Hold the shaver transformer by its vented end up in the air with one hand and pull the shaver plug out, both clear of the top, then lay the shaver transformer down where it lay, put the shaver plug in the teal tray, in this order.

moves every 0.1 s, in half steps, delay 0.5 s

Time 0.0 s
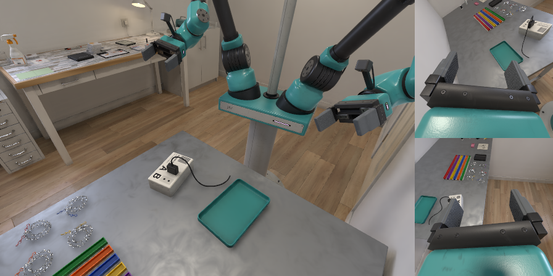C537 R454553431444528422417482553094 L574565349416528454471549582094

hold
R504508494502500499500
R509520485505500496500
R516540471511498491500
R523562458517498489500
R530578444520498485500
R533582440522498484500
R535584440522498484500
R533582440519498483500
R533582440518498481500
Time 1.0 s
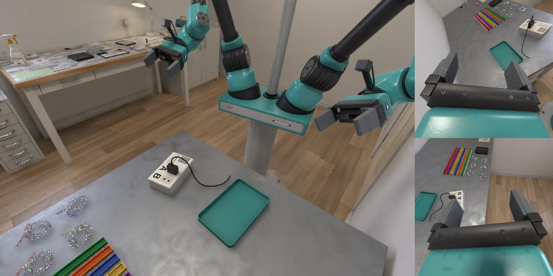C537 R457562424446537424416483551094 L574565349416528454471549582094

R535584440518498481500
R534582442515498483500
R534582442512500482500
R532578443512500482500
R533574445510500483500
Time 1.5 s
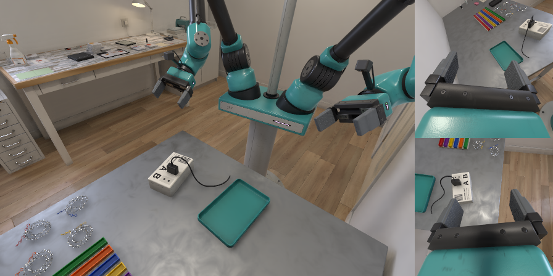C537 R466585407455559433413488547094 L574565349416528454471549582094

R525558457507500486500
R517540469505500491500
R508522483502500495500
hold
R500500500
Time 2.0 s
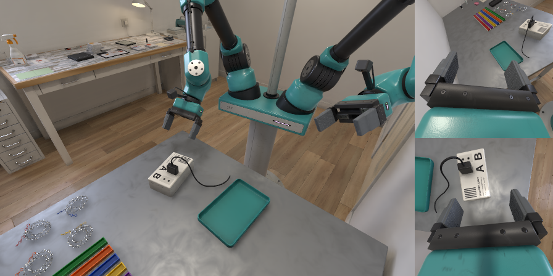C537 R475607391466573440411497546094 L574565349416528454471549582094

hold
hold
R501502502
R499508503500498500500
R497518497
R492530486
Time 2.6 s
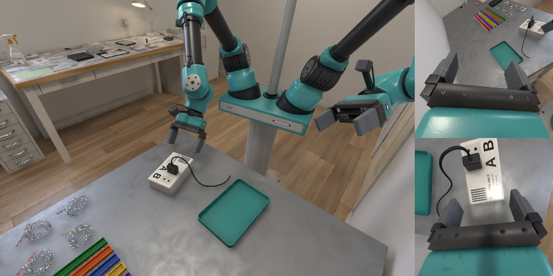C537 R478613387470576442411500546094 L574565349416528454471549582094

R487540475
R482548467
R481546465497500499500
R484542468
R487532475
R493520483501500502460
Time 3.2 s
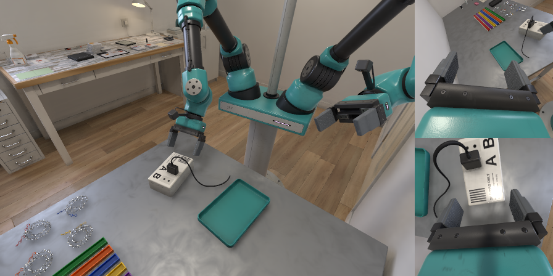C537 R476618385470576442411500546094 L574565349416528454471549582094

R496510491501498502460
R498506496500500500460
R498504496499500498490
R498504496499500498490
R498504496499500498490
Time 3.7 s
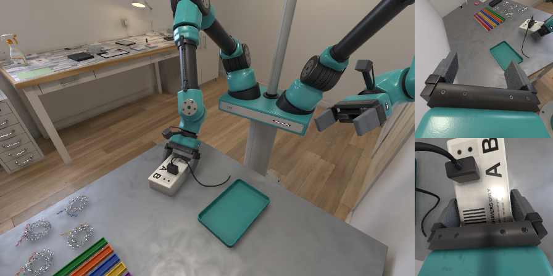C537 R472629377470575441411501546093 L574565349416528454471549582094

hold
hold
hold
hold
R502504499
